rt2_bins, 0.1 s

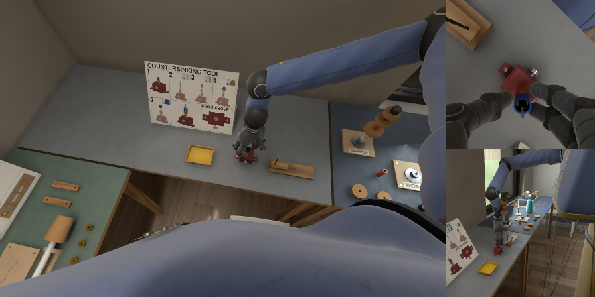R 533 -149 88, 0 0 -100, -36 93 0, 22, tips 0 -23 177, 15 22 178, -15 21 178. Camera 121 -11 915, 46 -3 -89, -7 -100 0

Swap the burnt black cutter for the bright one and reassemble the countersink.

0 128 128 128 128 128 92 218 128 128 128 128 128 128 128 128 128
